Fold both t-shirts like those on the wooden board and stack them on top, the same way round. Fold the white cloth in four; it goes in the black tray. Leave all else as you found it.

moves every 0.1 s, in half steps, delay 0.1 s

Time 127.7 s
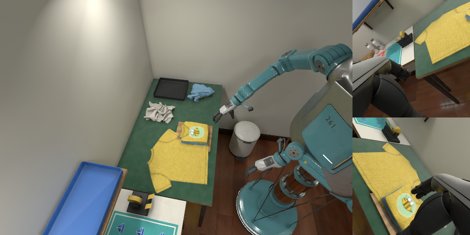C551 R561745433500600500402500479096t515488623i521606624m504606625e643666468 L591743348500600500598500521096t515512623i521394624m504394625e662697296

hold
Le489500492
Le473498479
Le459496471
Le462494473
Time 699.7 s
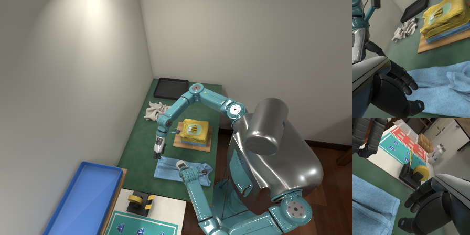C551 R461770388496600494457493410022t515529624i521565625m504565625e521716464 L494770359500600500546500411022t515472624i521434625m504434625e532731271

hold
hold
R507500487501498499500 L500500483500498500500
R515500473501496499500 L501500465500496500500
R524502456501494499500 L503502443500492500500
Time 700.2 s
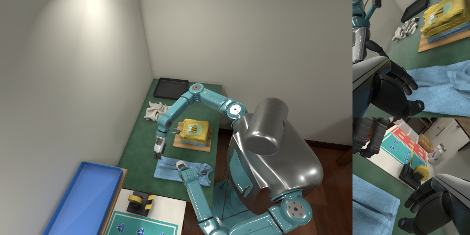C551 R462770387497600494457493410022t515529624i521565625m504565625e521716464 L494770358500600500546500411022t515472624i521434625m504434625e533731270

R529502445501492499500 L502502432500490500500e524498439
R532502442503492497500 L501502425500490500500e528496435
R532500442504492499500 L501502422500490500500e532496436
R532502442503492500500 L502504424501488499500
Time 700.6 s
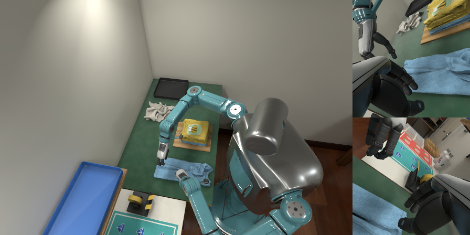C551 R468771377498600495462495408022t515529624i521565625m504565625e517718460 L495771344500600500552500415022t515472624i521434625m504434625e537731259

R534502440501492499500t500499500i500501500e476506470 L501502425501488499500t500501500
R534502440501490499500 L501502425500490500500
R532500442503490500500 L501502425499490499500
R532502442503492497500 L501502425499490499500
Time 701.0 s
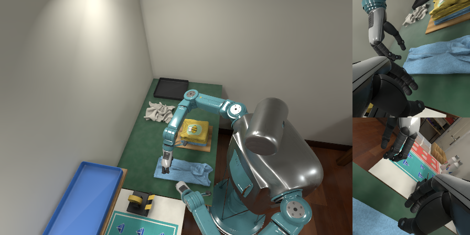C551 R475771364499600497468497405023t515528624i521566625m504565625e512720454 L495771328500600501559501419023t515472624i521434625m504434625e546731246

R531500443503492497500m500501500 L501502428500490500500i500499500m500499500
R529502448501492499500 L501502431500490500500
R527502453503494500500 L502502438500490500500
R522502463501494499500 L500502452
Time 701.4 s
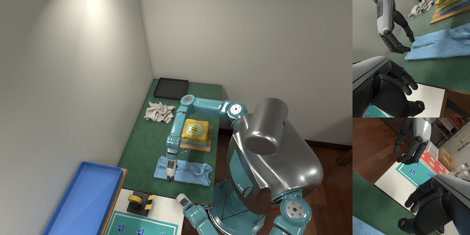C551 R481771353500600499473499404023t515528624i521566625m504566625e507723446 L495771313500600501564501424023t515472624i521434625m504434625e554729237

R515500473 L500502466499496499500
R507500487500498500500 L500500483
L500500494
hold
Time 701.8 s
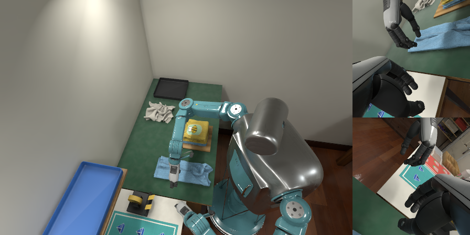C551 R485771347501600500476500403023t515528624i521566625m504566625e505724441 L496772305500600500567500426024t515472624i521434625m504433625e559728233

R500500500 L500500500
hold
B499500496
B496501485
B491503470
B487504455
